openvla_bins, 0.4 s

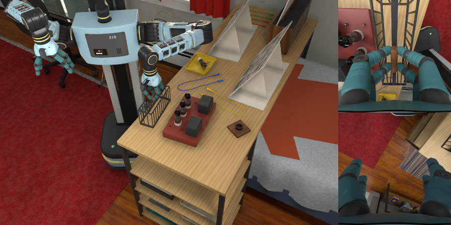R -459 -177 1265, 6 68 73, 100 -6 -3, 112, tips 19 -66 131, 19 66 131, -19 66 131, -19 -66 131. L -71 -80 1448, 6 69 72, -91 -26 32, 4, tips 18 10 130, 19 -11 130, -19 -11 131, -19 10 130. Base. Camera 1969, -6 -68 -73

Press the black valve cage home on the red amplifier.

128 128 128 128 128 128 255 128 128 128 128 128 128 128 128 128 128 128 128 157 92 85 128 130 128 0 128 128 128 128 128 128 128 128 128 128 128 128 128 128 128
